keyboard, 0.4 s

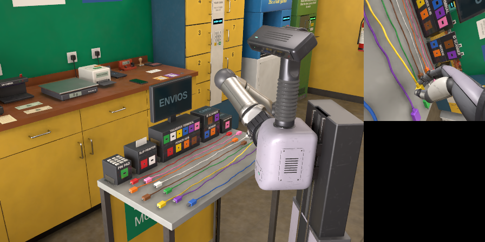R 348 715 1597, 14 96 23, -85 0 53, 10, tips 12 27 104, 20 47 105, 6 52 106, -9 34 50. Base. Camera 1617, 0 36 93, 100 1 0

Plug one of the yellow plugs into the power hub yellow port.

> d1 r1 w1 x10 ring 0 1 -1
